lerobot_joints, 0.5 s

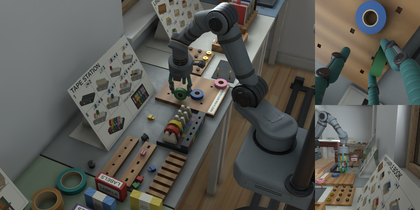R joints 33 -22 23 120 -34 41 -72, 513 -219 67, 4 -24 -97, -94 32 -12, 66. Torso joints 667. Base. Camera -16 1084 1232, 33 -67 -67, -90 -44 -1
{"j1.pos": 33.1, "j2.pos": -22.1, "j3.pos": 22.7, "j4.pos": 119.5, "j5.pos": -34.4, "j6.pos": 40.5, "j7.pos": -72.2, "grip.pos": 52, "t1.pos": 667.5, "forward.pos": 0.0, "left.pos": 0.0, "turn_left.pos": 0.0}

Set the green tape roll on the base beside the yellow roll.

{"j1.pos": 27.2, "j2.pos": -24.6, "j3.pos": 9.8, "j4.pos": 122.0, "j5.pos": -33.9, "j6.pos": 55.3, "j7.pos": -71.3, "grip.pos": 44, "t1.pos": 667.5, "forward.pos": 0.0, "left.pos": -0.1, "turn_left.pos": 0.0}
